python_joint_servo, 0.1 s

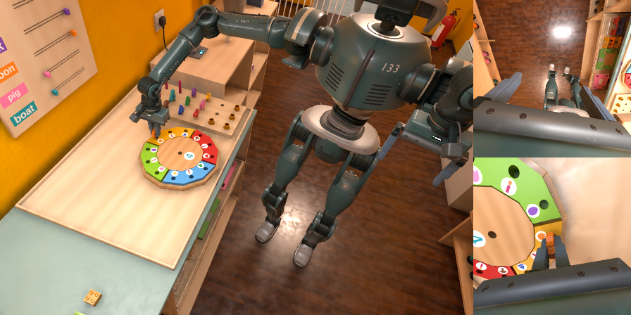R joints 73 79 -106 74 -84 58 -21, 377 -580 73, 0 -1 -100, 25 -97 1, 11. L joints 121 52 -90 116 -62 103 -113, 358 201 437, 0 0 -100, 0 -100 0, 110. Torso joints 488. Base. Camera 950 80 911, -59 -31 -75, -55 83 10
right.servo_j([1.280, 1.377, -1.843, 1.288, -1.471, 1.019, -0.364])
right.gripper.move(0.011)
left.servo_j([2.110, 0.909, -1.578, 2.020, -1.082, 1.795, -1.975])
left.gripper.move(0.110)
torso.move(0.488)
base.move(0.000, 0.000, 0.000)

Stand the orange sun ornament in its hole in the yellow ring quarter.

right.servo_j([1.258, 1.362, -1.848, 1.271, -1.461, 0.992, -0.369])
right.gripper.move(0.000)
